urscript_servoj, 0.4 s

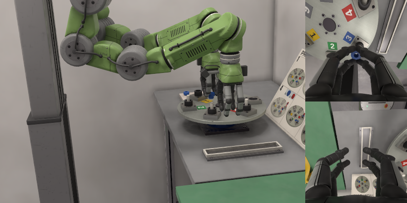R joints 12 -19 79 55 116 152 13, 475 -284 182, 0 0 -100, -1 100 0, 34, tips 19 -25 146, 18 25 146, -18 24 147, -18 -25 147. L joints -35 3 61 49 119 148 -113, 468 -70 174, -1 1 -100, 6 -100 -1, 0, tips 19 5 147, 18 -8 147, -18 -5 147, -18 7 147. Torso joints 818. Base. Camera 111 -1532 645, 9 94 -31, 99 -12 -6
servoj([0.2140, -0.3269, 1.3712, 0.9526, 2.0257, 2.6607, 0.2323]) # right
rq_move(187) # right
set_thumb([0.019, -0.025, 0.146]) # right
set_index([0.018, 0.025, 0.146]) # right
set_middle([-0.018, 0.024, 0.147]) # right
set_ring([-0.018, -0.025, 0.147]) # right
servoj([-0.6069, 0.0514, 1.0560, 0.8556, 2.0801, 2.5917, -1.9642]) # left
rq_move(255) # left
set_thumb([0.019, 0.005, 0.147]) # left
set_index([0.018, -0.008, 0.147]) # left
set_middle([-0.018, -0.005, 0.147]) # left
set_ring([-0.018, 0.007, 0.147]) # left
set_torso([0.818])
set_base([0.000, 0.000, 0.0000])

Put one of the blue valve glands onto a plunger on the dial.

set_index([0.018, 0.026, 0.147]) # right
set_middle([-0.018, 0.025, 0.147]) # right
set_ring([-0.018, -0.024, 0.147]) # right
servoj([-0.6258, 0.0885, 0.9977, 0.8682, 2.1146, 2.5553, -1.9147]) # left
set_thumb([0.018, -0.002, 0.144]) # left
set_index([0.018, 0.002, 0.143]) # left
set_middle([-0.018, 0.004, 0.143]) # left
set_ring([-0.018, -0.002, 0.143]) # left
set_base([0.000, 0.000, -0.0001])
